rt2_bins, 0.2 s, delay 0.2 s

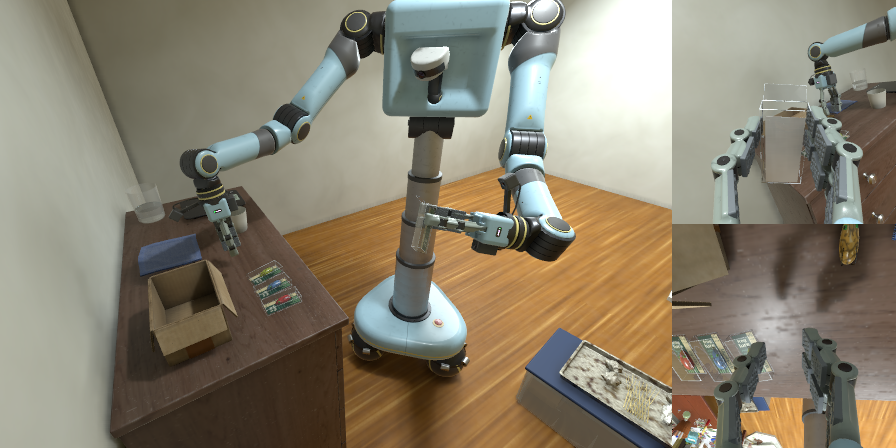R 537 -474 69, 3 16 -99, -76 -64 -12, 36. L 573 -3 234, 17 -97 18, -91 -22 -35, 41. Camera 1094 -26 514, -83 -24 -50, -26 96 -4

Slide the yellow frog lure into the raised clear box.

0 133 102 125 109 122 132 167 128 128 128 128 128 128 159
